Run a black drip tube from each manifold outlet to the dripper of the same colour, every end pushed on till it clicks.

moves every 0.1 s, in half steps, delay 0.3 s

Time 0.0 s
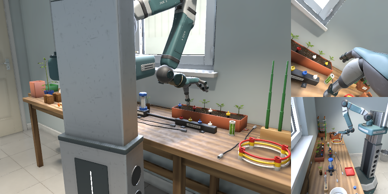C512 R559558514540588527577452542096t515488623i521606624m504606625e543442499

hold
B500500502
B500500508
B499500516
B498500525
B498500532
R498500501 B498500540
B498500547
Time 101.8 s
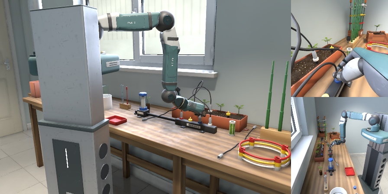C512 R572591543537571559587495452000t516537624i516555625m506544571e522470522

R499512496m500500497
R499516498
R499518498
Rt501525489i505475488m500500497
hold
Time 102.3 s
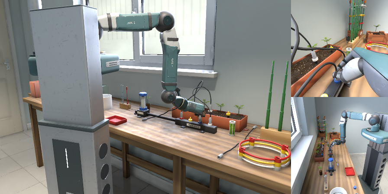C512 R572592542538571559587494451000t517537624i516555625m506544567e522470522

hold
R498512501m500501499
R498506501
R498502501t500517493i503484492m500500502
R498500501t498502498i500500498m500500504
Rt498491500i499511500m500499509
R499500498t499490501i499513501
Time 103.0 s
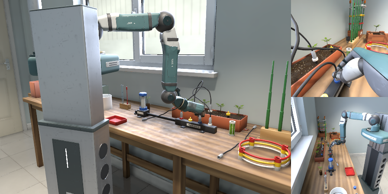C512 R572592542538571559587494451000t517536624i516554625m506544563e522470522

Rt499489501i499513501
Rt499495500i499505500m500500502
Rt500499500m500500502
hold
R499498498i500499500
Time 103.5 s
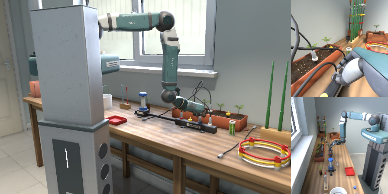C512 R572592542537571559587495451013t515527624i515567626m506544572e522470522

R491490486500502500500
R478480474498504501500
R456476471492500501500
R437478478485494501500
R428486494480484503500
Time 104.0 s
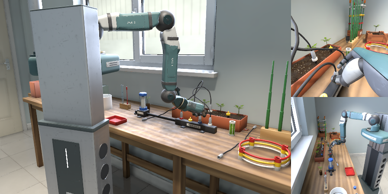C512 R571591541538572559587494451015t515526624i515568625m506543574e522469521

R425496510473478503500
R423502517473474503500
R425502521473472503500
R427502522475470501500
R429502521475470501500
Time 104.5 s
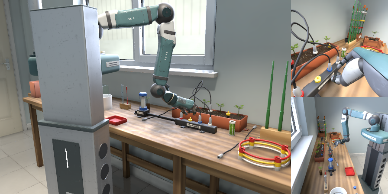C512 R554587537531580550591489461014t515526624i515567625m506544574e521462521

R432504522477470502500
R432504524477470502500
R435504525478468499500
R439502526480468499500
R442504527481468500500
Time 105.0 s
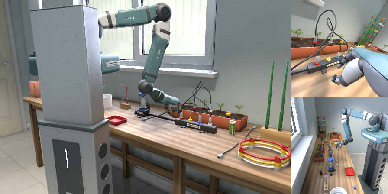C512 R534588541519591536598484490014t515526624i515567625m506544574e518460528

R442504529481468500500
R446504532482466498500
R450504533482466498500
R455504535482466498500
R458504536484466497500
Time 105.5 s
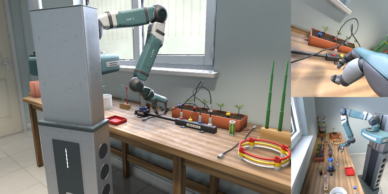C512 R518589547511597522596484522014t515526624i515567625m506544574e514460539

R461504539486466497500
R464504541486466497500
R467502544486466497500
R469502545485464495500
R472504546485464495500
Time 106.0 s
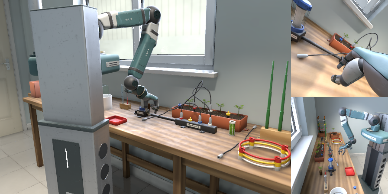C512 R506590556509599509583487554014t515526624i515567625m506544574e507460551

R473504548485466495500
R476502551487466494500
R478504552487466494500
R480516552487468494500
R483526548489470493500
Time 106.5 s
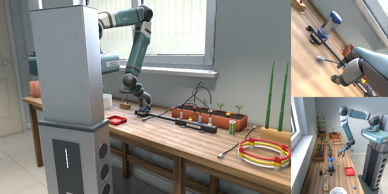C512 R499591566512599500563493577014t515526624i515567625m506544574e497456562

R488534532492480496500
R493536515497492499500
R496524506
hold
hold
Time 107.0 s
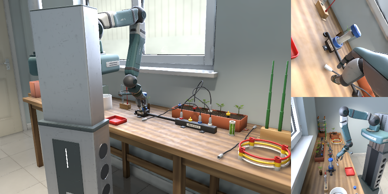C512 R494596579520598492536500593014t515526624i515567625m506544574e489458570

hold
R504510511
R507520521
R508526523500498500500
R506530517t500505500i500495500
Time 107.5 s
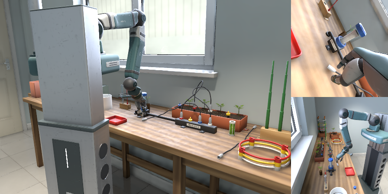C512 R494599580520598493536500593014t515526624i515567625m506544574e488461571

R503530509
R499526504t500505500i500495500
R498516501t500504500i501495500
Rt500504500i501495500
Rt500504500i501495500
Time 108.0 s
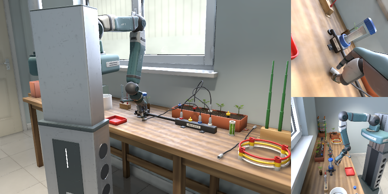C512 R495607584520598493535500594009t515530624i515564625m506544574e488467572

Rt500500499i500499500
Rt500500499
R500500500501502502500m500500499
R502498499503514509500t500502500i500498499
R504498501506524517500
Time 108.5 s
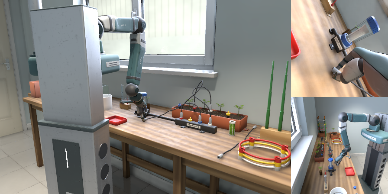C512 R495608584520598493535500594004t515533625i516560626m506544574e488469573

R506500498509530518500m500500499
R506502498511530517500i500499500
R503500497512530517500
R503500497512532517500
R503500497512532517500
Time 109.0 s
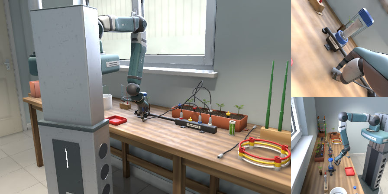C512 R495608584507600496551500586004t515533624i516559625m506544573e489468572

R503502497514530516500
R503502497515530514500
R503500497517530513500
R502500495517530513500
R502502493517528513500
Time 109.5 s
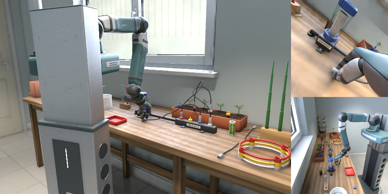C512 R495609584492599509574500568004t515533624i516559626m506544573e491470570

R502502495519528512500
R502502495521528512500
R500504494523528511500
R500504494524526508500
R500504494526524508500
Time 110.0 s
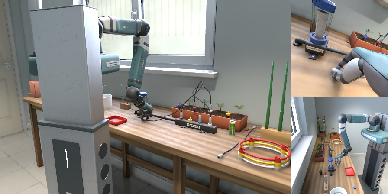C512 R496608583486595527588500547004t515533624i516559626m506544573e493474569

R500504494528524507500
R500504494528524507500
R500504494530522506500
R499506496531520504500
R498506494533518503500
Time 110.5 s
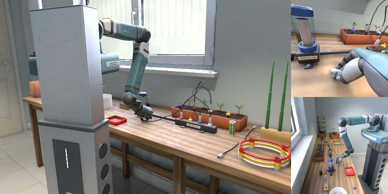C512 R496609583488583554598500522004t515533624i516560626m506544573e495483568

R498508494533516503500
R501508496530514502500
R501504497519508500500
hold
R500502500502500499500
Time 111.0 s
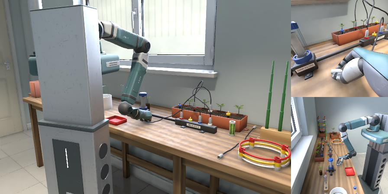C512 R495609582496563577600500505004t516533624i516560626m506544573e494497567

hold
hold
Rt500503499i501496499
R502498499t500509498i501491497m500500499
R503486501497500499500t501516495i503483494m500500497
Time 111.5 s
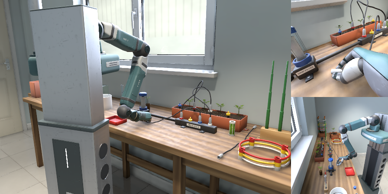C512 R495610582498558581600500503004t516533624i516560626m506544573e493502566

R503470501497498497500
R508458504491494493500t501512496i502488496m500500497
R516452509485492486500m500500497
R525454517481488481500i501488496m500500497
R532460518476486479500t502513496m500500497
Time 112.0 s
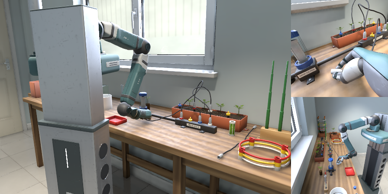C512 R496606582498560580600499504002t515535624i516558625m506544570e494498566

R535464519475484477500i502487495m500500497
R535466519475484477500t501514496i502486495m500500497
R535468519474484480500t501514495m500500497
R535468519474484480500t501515495m500501498
R536468519476482479500t502516495i503485495
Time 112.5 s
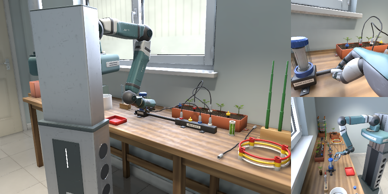C512 R504595586501576566597482519002t515534624i516558625m507544566e497481566

R536470519476482479500i503485494m500501499
R538472518474482480500i503484494
R540472517474482480500t501517494
R542474517474482480500
R543478514474482480500t502518493i502484493
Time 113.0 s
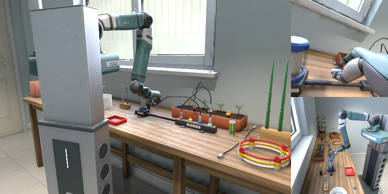C512 R514587591509588546587471539002t515534624i517558625m507545563e498465564

R543478514474482482500i502483493
R543478512474482482500t502519493
R545480512474482482500
R546482511476482481500i503482493
R546484509474480482500t502520493
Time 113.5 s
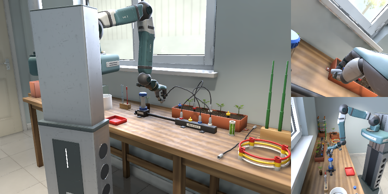C512 R526581594520595526573468561002t515535624i516557625m507545563e497453560

R546484509474480482500i503481492
R546484509474480482500
R545486507474480482500t503521492i504480491
R545486507474480482500
R543490508475480483500
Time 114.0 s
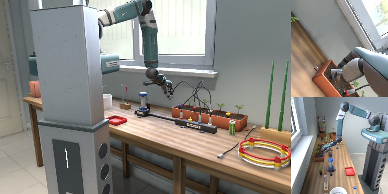C512 R539576596533594508555474580002t515535624i516558625m507545563e497447557

R537502508478482485500
R529514504483484487500
R516524503488490491500
R505526502494494496500
R500516500t505522491
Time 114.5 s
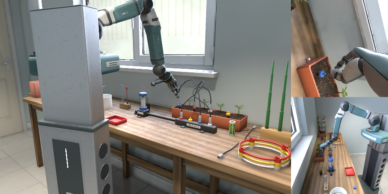C512 R550575598548588495535486593002t514535624i520557625m507545563e498446555

R500506500500500500500
hold
hold
R497502499507498489500
R497506497513496478500
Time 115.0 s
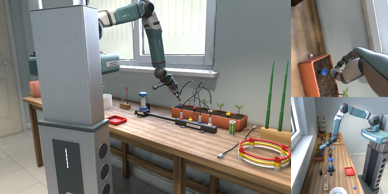C512 R552579598550586493532489594001t515535624i520557625m507545563e500450556

R499510496515496476500t506521492i500479491
R499514496513498476500
R499514498507498485500
R500514500i504480492
R500512500502500499500
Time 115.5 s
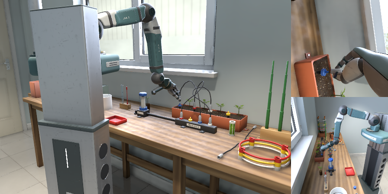C512 R552580598562578501527477593002t516535624i516558625m507545563e501455557

R499514498t500521491i503480491
R497518497
R497520497t502518493i499477490
R499516496
R499514496t506515495
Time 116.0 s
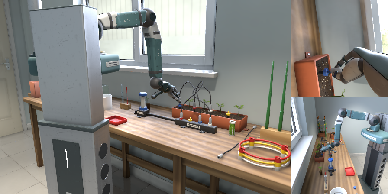C512 R552583598566575504525473593000t516538623i519560626m507545563e502461558

hold
hold
Rt507518493
hold
hold
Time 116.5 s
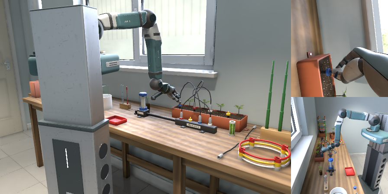C512 R552584598566575504525473593001t514537623i516560626m507545563e502463559

R499510498
R499512498
R499514498
hold
hold
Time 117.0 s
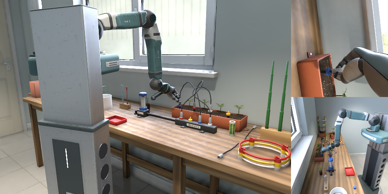C512 R552584598566575504525473593001t514537623i516559626m507545563e502463558

hold
hold
R500504500t505515495i502482493
R500500500498500501500t502506499i501493498
R501496502492496501500t500499500i500501500
R501490502485494501500t500498500i501503500
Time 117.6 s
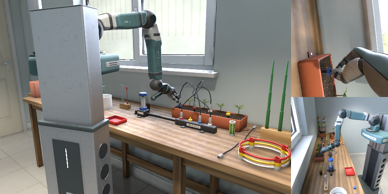C512 R552585597566575504526473593001t515537623i516559626m507545563e502463559

R499480504478488499500t500497499i500504500
R499474504472486499500
R499482503481490500500
Ri500501500m500500501
Rt500499501m500499505
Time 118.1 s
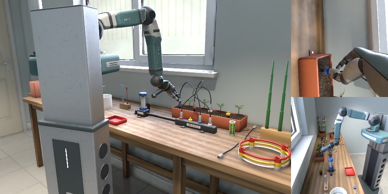C512 R552581598567575498519485597007t515533624i516563626m507545563e501459558

R500500500500500500500i499500500m500499506
R500500500t500502501i500494500m499499510
R501500502t500504501
Rt500505500i500493499
Rt500505500i500493500m500500502
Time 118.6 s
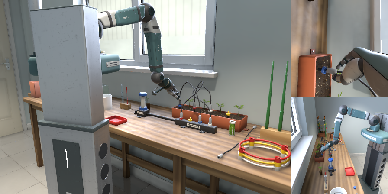C512 R552580598566575496517491598008t515531624i516564626m507544567e500455558

Rt500500499
R500502500t501506498i501494498
Rt502516494i503485492m500500497
Rt503526490i504478488
R500502500t503526489i505476488m500500497
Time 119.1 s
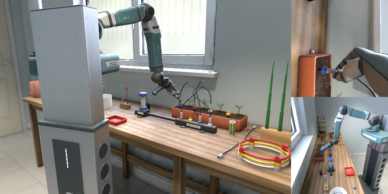C512 R552580598566575496516491598001t515534625i516557627m506544574e500455558

Rm500500497
Rm500500497
Rt504525490m500500497
Rm500500497
R500504500
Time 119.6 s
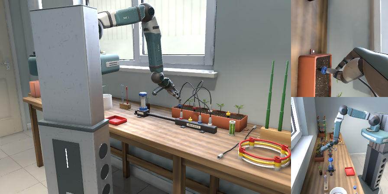C512 R552580598566575496517491598000t514537624i516556625m506544570e500455558

R500508500i505475488m500500497
R499512498
R499518496m500500497
R499524496498500501500
R498528494
R497528492t506524490m500501498
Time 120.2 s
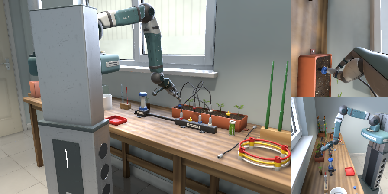C512 R552580598567574496516490598000t513538624i516556625m506544566e500455558

R497526492
hold
hold
R494524489
R493522487
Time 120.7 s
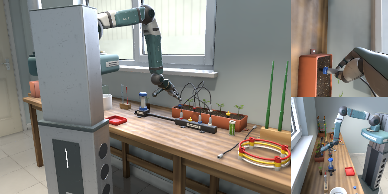C512 R552582598568574497516490598000t510540623i516559626m506545563e501457558

R497516491
R501510497t508521491
R504506499t506514495i504480492m500500502
R501502497t505498499i501496497m500499506
R501502496t504488501i499507499m500497508
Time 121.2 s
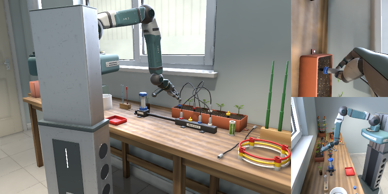C512 R551581598568574497516489598000t511540623i516559626m506545562e501457558

Rt503487501i498509500m500499508
Rt502487501i498510500
Rt500494501i499505501m500501503
Rt500499500i500501500m500500502
Rm500500502
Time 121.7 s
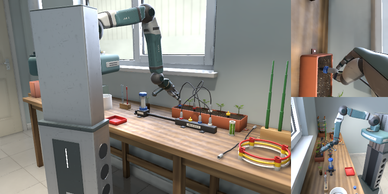C512 R552581597567575496517491598007t515531624i516563625m506543570e500456558

hold
R501496502i500499500
R499494504t500504500i500496500
R499494504
Rt500504500i500495500
Rt500504500i500495500
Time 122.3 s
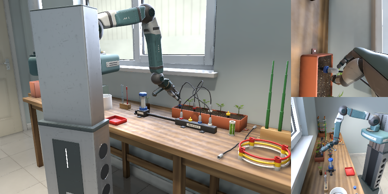C512 R552581598567575495516491598015t515526624i515568625m506544574e500456558

Ri500495500
Rt499503500i500495500
Rt500504500i501495500
Rt500504500i501495500
R500502500t500502500i501495500
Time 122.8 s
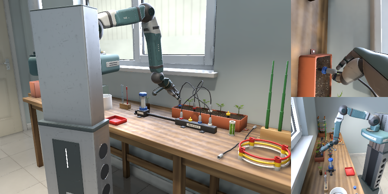C512 R552580598566575496516491598006t516532624i515561626m506544574e500455558

Rt500504499i500495498
R500502500500500500500t501512496i502487495m500500497
Rt503521492i504480491
Rt503524490i504477489m500500497
Rt503525490i505475488m500500497
